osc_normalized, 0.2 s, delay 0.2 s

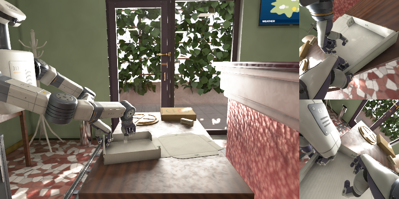R 573 133 856, 1 -6 -100, -5 100 -6, 30, tips 16 18 107, 15 81 113, 6 44 74, -9 40 66, -21 39 60. L 448 119 843, -11 -2 -99, -98 -18 11, 5, tips 17 -44 120, 22 -63 125, 4 -63 125, -12 -62 121, -27 -60 109. Base. Camera 718 -921 1282, -1 98 -18, 100 1 -1

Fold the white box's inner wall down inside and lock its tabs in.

[-0.118, -0.192, 0.032, 0.100, -0.027, -0.209, 0.40, 0.000, 0.000, 0.000, 0.000, 0.000, 0.000, 0.000, 0.000, 0.000, 0.000, 0.000, 0.000, 0.000, 0.000, 0.000, 0.000, 0.000, 0.000, 0.000, 0.000, 0.000, 1.00, 0.000, 0.000, 0.000, 0.000, 0.000, 0.000, 0.000, 0.000, 0.000, 0.000, 0.000, 0.000, 0.000, 0.006, 0.001, 0.000, 0.000, 0.000]
